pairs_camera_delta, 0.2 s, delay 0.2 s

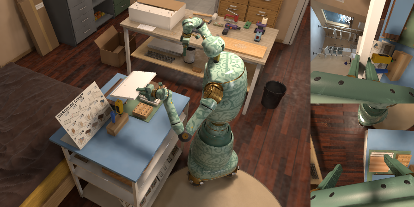R 233 -409 2098, 0 73 69, -22 67 -71, 110. L -113 -86 1872, -85 -14 50, 21 79 58, 16. Base. Camera 1562, 0 -72 -69

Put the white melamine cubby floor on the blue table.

R: position x=+1 y=+0 z=+0 rotation rx=+0.1 ry=-0.1 rz=+0.0 | L: position x=+44 y=+84 z=-87 rotation rx=+2.7 ry=-4.6 rz=+2.2 grip=-16 | base forward=+0 left=+0 turn_left=+0.0
